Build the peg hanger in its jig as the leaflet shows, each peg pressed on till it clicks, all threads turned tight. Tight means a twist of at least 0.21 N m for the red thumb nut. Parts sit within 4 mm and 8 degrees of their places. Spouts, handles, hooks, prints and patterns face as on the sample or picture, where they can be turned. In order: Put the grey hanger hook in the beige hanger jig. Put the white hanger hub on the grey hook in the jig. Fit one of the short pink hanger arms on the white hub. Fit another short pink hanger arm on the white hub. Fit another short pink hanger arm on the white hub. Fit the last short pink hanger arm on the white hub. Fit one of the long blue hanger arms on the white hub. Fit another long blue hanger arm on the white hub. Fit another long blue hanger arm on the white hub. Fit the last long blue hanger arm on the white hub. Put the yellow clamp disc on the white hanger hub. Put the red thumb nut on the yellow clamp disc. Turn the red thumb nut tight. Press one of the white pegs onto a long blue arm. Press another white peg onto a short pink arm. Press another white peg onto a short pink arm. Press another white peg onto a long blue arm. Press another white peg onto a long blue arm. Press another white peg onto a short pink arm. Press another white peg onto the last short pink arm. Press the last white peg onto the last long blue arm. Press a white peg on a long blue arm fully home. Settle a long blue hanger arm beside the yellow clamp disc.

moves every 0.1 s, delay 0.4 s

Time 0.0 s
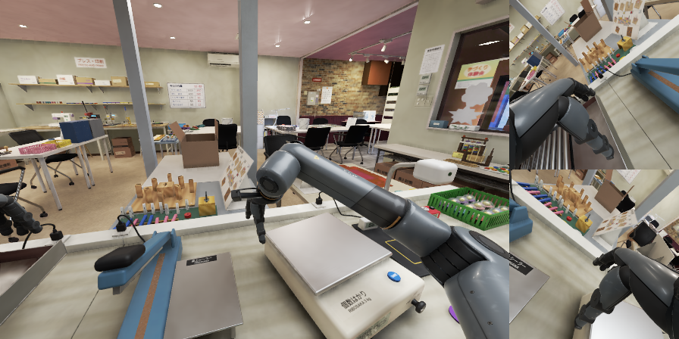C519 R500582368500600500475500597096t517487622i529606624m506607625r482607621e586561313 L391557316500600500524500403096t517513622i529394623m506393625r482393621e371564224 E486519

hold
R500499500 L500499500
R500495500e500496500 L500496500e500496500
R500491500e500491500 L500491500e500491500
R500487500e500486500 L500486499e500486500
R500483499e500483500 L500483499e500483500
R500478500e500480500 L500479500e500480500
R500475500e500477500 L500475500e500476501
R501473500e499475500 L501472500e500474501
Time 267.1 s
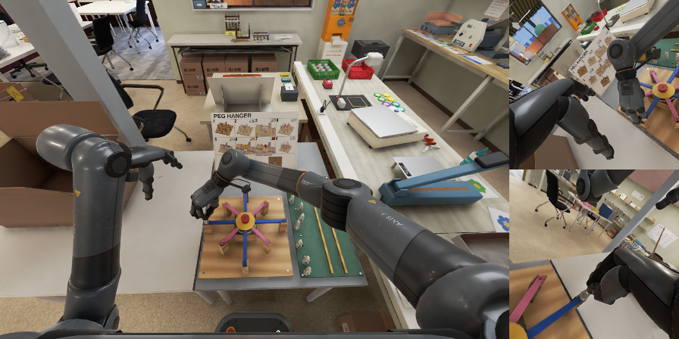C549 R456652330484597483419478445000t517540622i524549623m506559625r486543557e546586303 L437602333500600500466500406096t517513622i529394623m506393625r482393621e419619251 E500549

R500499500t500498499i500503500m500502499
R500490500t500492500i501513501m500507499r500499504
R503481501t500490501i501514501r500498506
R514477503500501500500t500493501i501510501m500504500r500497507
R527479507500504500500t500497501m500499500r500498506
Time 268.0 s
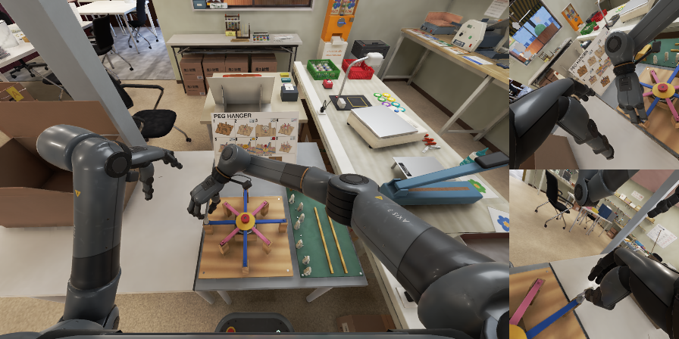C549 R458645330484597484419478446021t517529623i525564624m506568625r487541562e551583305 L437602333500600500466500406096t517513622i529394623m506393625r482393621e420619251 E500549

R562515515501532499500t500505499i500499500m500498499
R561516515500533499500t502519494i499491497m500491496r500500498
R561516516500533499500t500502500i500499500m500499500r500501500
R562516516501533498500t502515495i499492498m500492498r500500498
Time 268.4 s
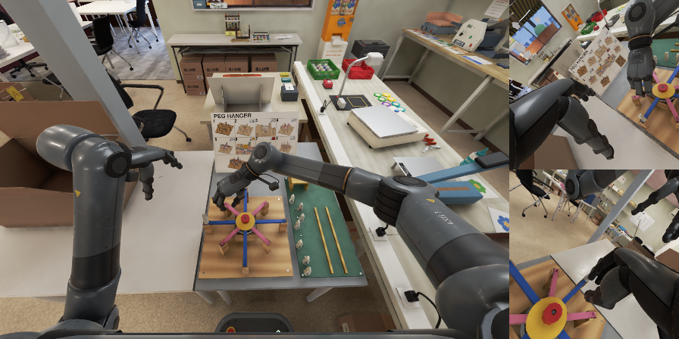C549 R476643335482598489409479465021t517528623i525564624m506566625r487540566e578582301 L437602333500600500466500406096t517513622i529394623m506393625r482393621e420619251 E500549

R562516516501533498500t499492503i500504502m500503502r500500501
R560517515501532499500t501506498i500497499m500496499r500500499
R556519514500529499500t499489504i500504502m500504502r500500501
R551519514500525499500t499493502m500503501
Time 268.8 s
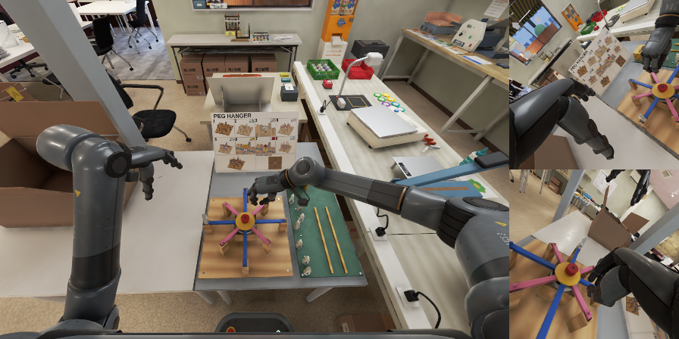C549 R503649343480598500403480512005t518538621i525560623m506560622r487540566e601581287 L437602333500600500466500406096t517513622i529394623m506393625r482393621e419619251 E500549

R542519512500517499500i500503501
R531518508500509499500
R519517505
R510515503
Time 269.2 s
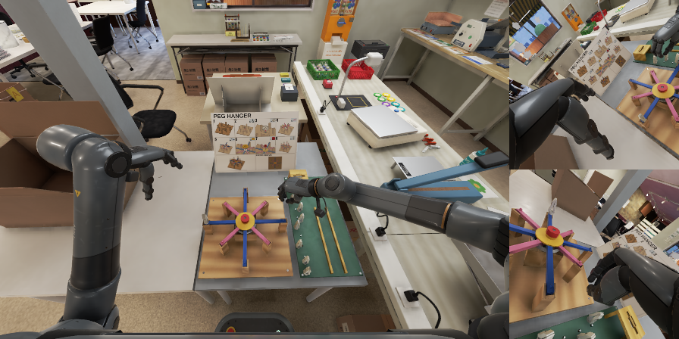C549 R532658351485598510422482560003t518540621i525559623m506558623r487540566e613575276 L436602333500600500466500406096t517513622i529394623m506393625r482393621e419619252 E500549

R504511501
R501507500
R499504500
hold
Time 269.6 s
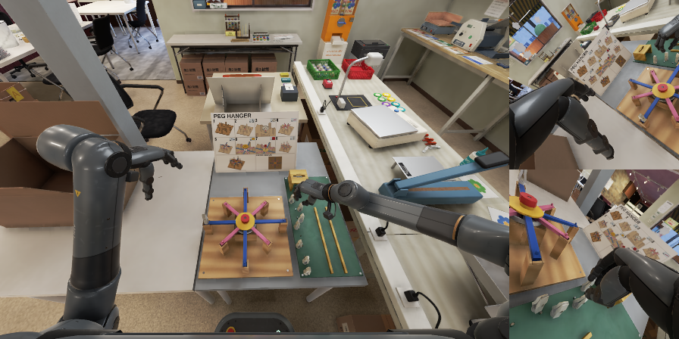C549 R546665354487598512433483572014t517532624i525562625m506562624r487540566e614579271 L436602333500600500466500406096t517513622i529394623m506393625r482393621e419619251 E500549

hold
hold
hold
R501502500500502499500
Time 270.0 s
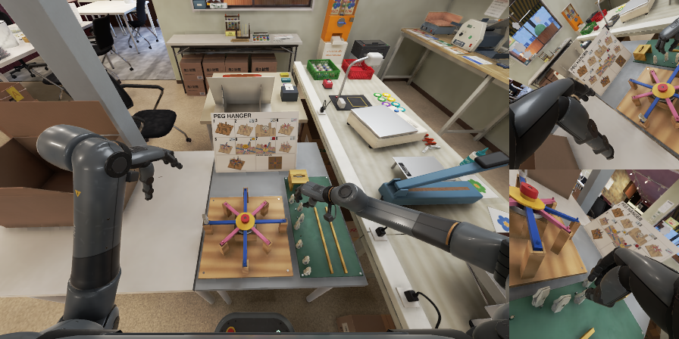C549 R547669355488598512433483572014t517532624i525562625m506562624r487540566e613583269 L437602333500600500466500406096t517513622i529394623m506393625r482393621e419619251 E500549

R501505500
R501508501501502500500
R501511500500501500500
R500511499
R499508500t500503500i500498500m500498500
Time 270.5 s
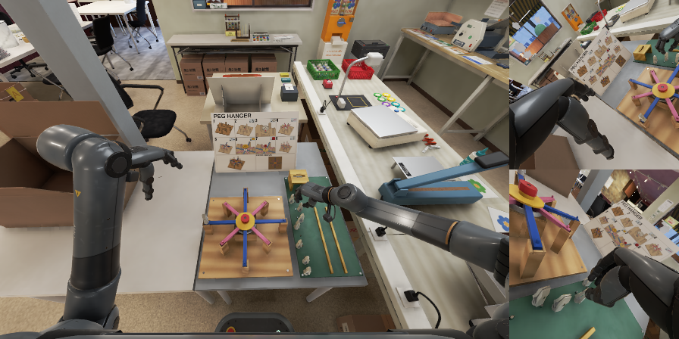C549 R547670355489599513434483573014t517532624i525562625m506562624r487540566e613582270 L437602333500600500466500406096t517513622i529394623m506393625r482393621e419619251 E500549

R500505500t500506500i500495500m500495500
R500502500
R500501500t500505500i500495500m500495500
Rt500499500i500495500m500501500
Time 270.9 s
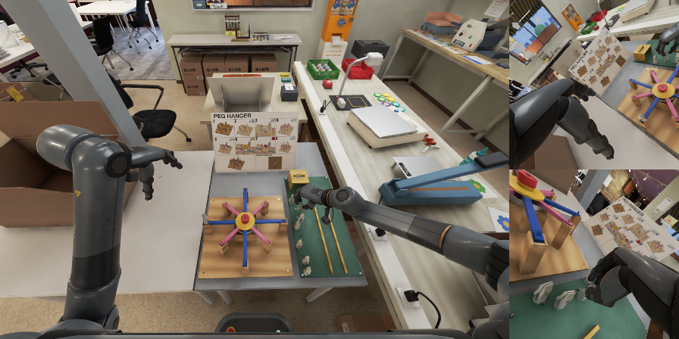C549 R548674355489599513435483574014t517532624i525562625m506562624r487540566e611585270 L437602333500600500466500406096t517513622i529394623m506393625r482393621e419619251 E500549

Ri500495500
Rt501510497i500497499m500495498
Rt503528489i499489495m500486494r500500498
Rt505536483i499485492m500482491r500500497
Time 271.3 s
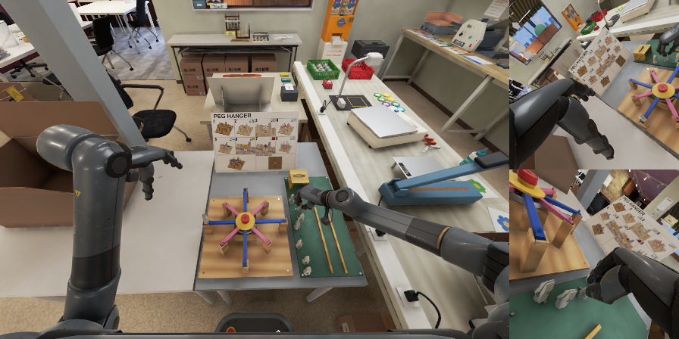C549 R548675355489599513435483574006t517536624i524556625m506559625r487540566e611587269 L437602333500600500466500406096t517513622i529394623m506393625r482393621e419619252 E500549

R500498500t504532484m500482491
R500490500m500481490r500500497
R498480500i499488494r500500497
R492469499500498500500
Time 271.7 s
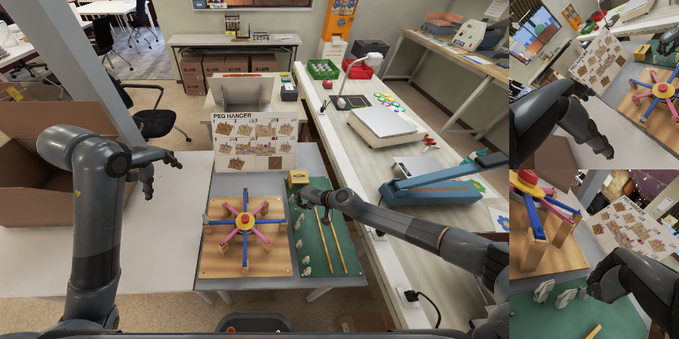C549 R548675355489599513435483574000t517539623i524552624m506559625r487540565e611587269 L437602333500600500466500406096t517513622i529394623m506393625r482393621e419619251 E500549

R484461499500496500500t505532483i499487494m500479489r500500497
R470459498500492501500
R456461497500487501500t506536480i499485492m500477487r500501497
R445468496499484501500t506535480
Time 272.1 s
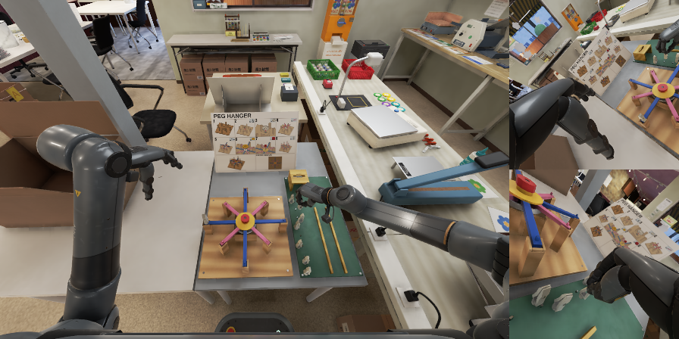C549 R547671355489599513435483574000t517540623i524551623m506559625r487540562e612582270 L437602333500600500466500406096t517513622i529394623m506393625r482393621e419619251 E500549

R439475496499483501500t505531484i499488494m500479489r500501498
R435482495499483501500t504530485i499489495m500480489r500501498
R435486495500483501500e470509529
R434488495500483501500e465513528
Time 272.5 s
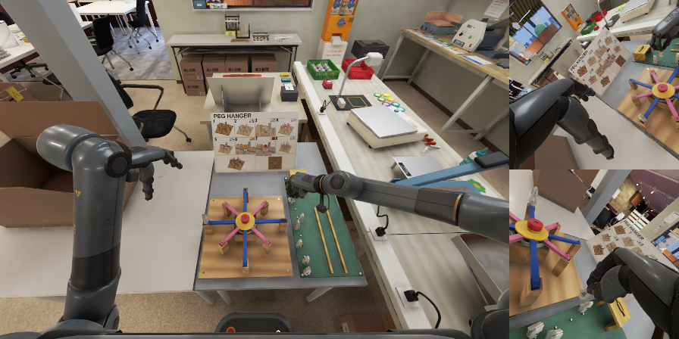C549 R532652354486598512425482563000t517540623i524551623m506559625r487541559e613569278 L437602333500600500466500406096t517513622i529394623m506393625r482393621e419619251 E500549

R435490495500484501500
R438492496500485501500t505532483i499488494m500479488r500501500
R443495496499487500500
R453499497500491500500t506535480i499485493m500477487
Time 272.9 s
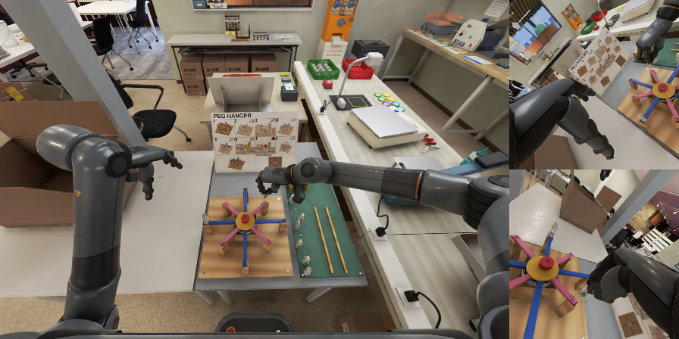C549 R508646352483598508413482545000t517540623i524551623m506559625r487542556e603568291 L437602333500600500466500406096t517513622i529394623m506393625r482393621e419619251 E500549

R463503497t507539476i499484491m500475485
R476507498500499501500t507541475i499483491m500474484
R488510499t506538477i499484492m500475485
R496510499t505532483i499488494m500478487
